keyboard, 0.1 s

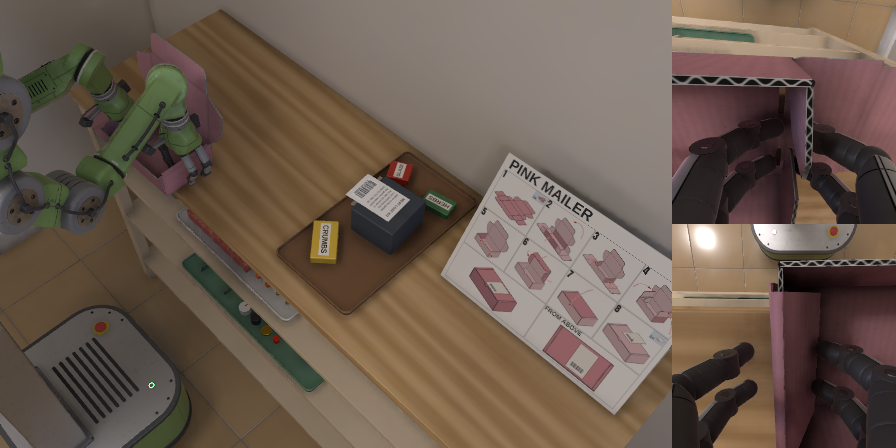R -339 1215 1076, 0 100 0, -72 0 70, 50, tips 18 -32 147, 18 34 147, -18 32 146, -18 -32 147. L -496 1228 1230, 14 96 26, -73 -8 68, 8, tips 18 16 147, 18 -8 145, -18 -14 147, -18 14 147. Base. Camera 2110, 0 80 60, 100 0 0

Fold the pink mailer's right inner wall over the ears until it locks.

R> x2 index 0 -1 0 L> x8 index 0 -1 0
